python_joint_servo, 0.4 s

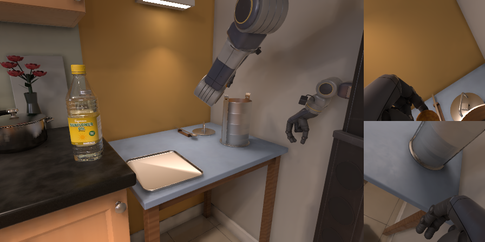R joints -24 -31 -6 125 -10 -67 15, 258 -105 107, -16 -5 -99, 95 26 -17, 25, tips 15 26 124, 23 67 125, 6 67 125, -10 40 66, -21 39 59. L joints 14 45 -52 101 -7 -104 60, 549 111 319, 20 4 -98, -88 -42 -20, 18, tips 15 -23 124, 15 -69 126, 7 -44 67, -10 -41 59, -22 -40 53. Torso joints 697. Base. Camera -450 499 403, 95 -16 -26, -17 -99 0
right.servo_j([-0.419, -0.540, -0.104, 2.178, -0.176, -1.177, 0.255])
right.gripper.move(0.025)
right.move_thumb(0.015, 0.026, 0.124)
right.move_index(0.023, 0.067, 0.125)
right.move_middle(0.006, 0.067, 0.125)
right.move_ring(-0.010, 0.040, 0.066)
right.move_little(-0.021, 0.039, 0.059)
left.servo_j([0.237, 0.789, -0.909, 1.763, -0.120, -1.819, 1.054])
left.gripper.move(0.018)
left.move_thumb(0.015, -0.023, 0.124)
left.move_index(0.015, -0.069, 0.126)
left.move_middle(0.007, -0.044, 0.067)
left.move_ring(-0.010, -0.041, 0.059)
left.move_little(-0.022, -0.040, 0.053)
torso.move(0.697)
base.move(0.000, 0.000, 0.000)

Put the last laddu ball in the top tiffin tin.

right.servo_j([-0.419, -0.540, -0.105, 2.180, -0.177, -1.178, 0.255])
right.move_index(0.023, 0.067, 0.126)
right.move_middle(0.006, 0.068, 0.125)
right.move_ring(-0.010, 0.041, 0.065)
left.servo_j([-0.009, 0.878, -0.874, 1.521, -0.053, -1.788, 1.180])
left.gripper.move(0.004)
left.move_thumb(0.015, -0.029, 0.124)
left.move_index(0.016, -0.063, 0.124)
left.move_ring(-0.010, -0.041, 0.060)
left.move_little(-0.021, -0.040, 0.053)
